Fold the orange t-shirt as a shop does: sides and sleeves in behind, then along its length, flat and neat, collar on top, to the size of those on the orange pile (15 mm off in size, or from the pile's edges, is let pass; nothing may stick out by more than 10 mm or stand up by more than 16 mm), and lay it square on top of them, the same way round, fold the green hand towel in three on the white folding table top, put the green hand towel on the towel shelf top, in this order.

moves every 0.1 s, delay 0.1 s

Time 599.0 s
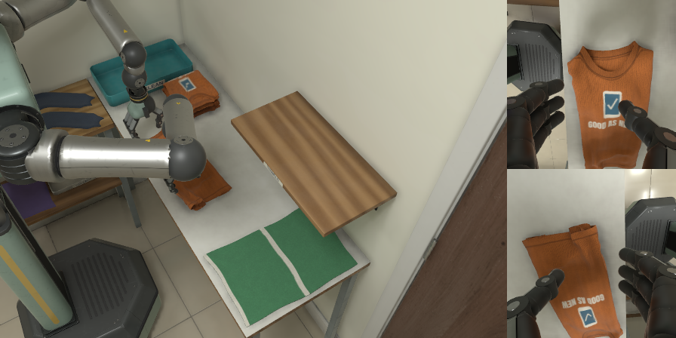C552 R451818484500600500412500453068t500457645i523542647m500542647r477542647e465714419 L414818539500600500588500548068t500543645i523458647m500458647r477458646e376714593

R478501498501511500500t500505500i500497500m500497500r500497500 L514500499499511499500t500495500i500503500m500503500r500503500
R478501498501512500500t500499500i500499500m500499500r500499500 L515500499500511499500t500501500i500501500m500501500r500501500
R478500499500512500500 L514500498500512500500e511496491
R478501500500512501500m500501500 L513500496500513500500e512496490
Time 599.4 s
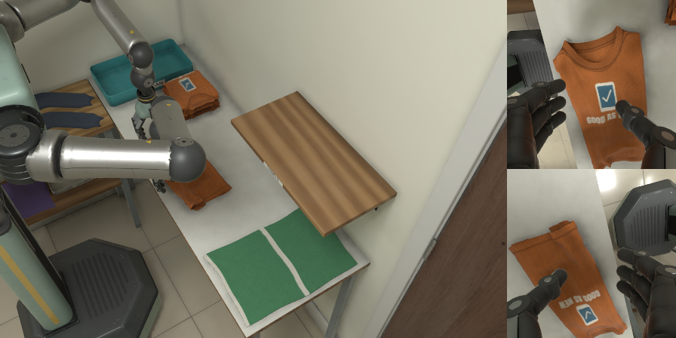C552 R441819483500600501405501470062t500460645i523540647m500539647r477540647e465717420 L421819539500600499595500532062t500540645i523460647m500460647r477460646e379713590

R477501502501513501500e500499511 L511501494499514499500e509499491
R479501503501514500500e500493515 L509501493499514499500e508500492
R480501504501514500500e498497517 L507501492499514499500
R480502505501515500500 L505502490499514500500
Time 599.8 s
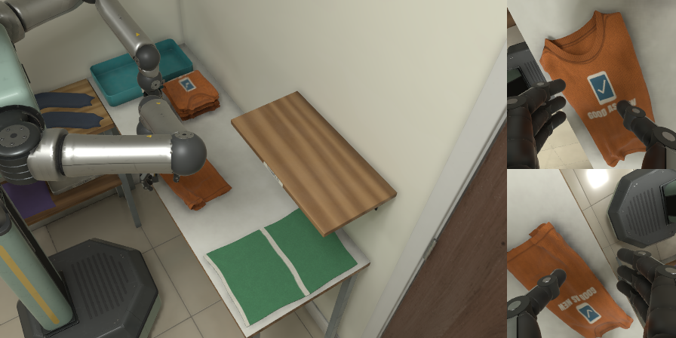C552 R432820484500600502401500490064t500459645i523540647m500540647r477540647e465716425 L426819536500600498599500511063t500541645i523460647m500460647r477460646e383712587

R480502506501515500500 L505502489500515500500
R481502506501515500500 L505502488500516500500
R481503507501515500500 L505502489499515500500
R482502508501515500500e496501520 L504502490499515500500
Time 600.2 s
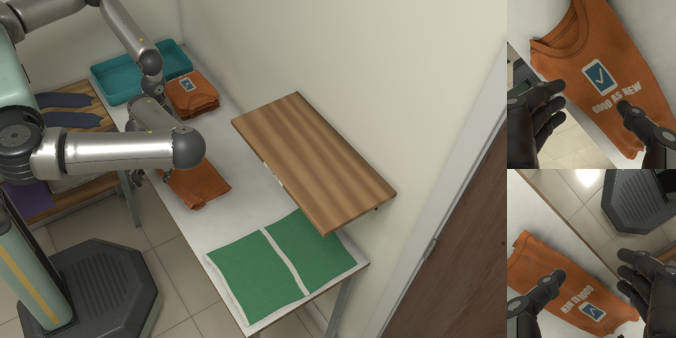C552 R424821487501600503401500513064t500459645i523540647m500540647r477540647e464719431 L429821531499600497599501488063t500541645i523460647m500460647r477460646e387712583

R483502509500516500500e496494524 L504502489499516499500
R485502509500516500500e496499520 L504502489499516499500
R488503509501515500500e496505514 L503502490500515500500
R490503509501514500500 L502502490500514500500
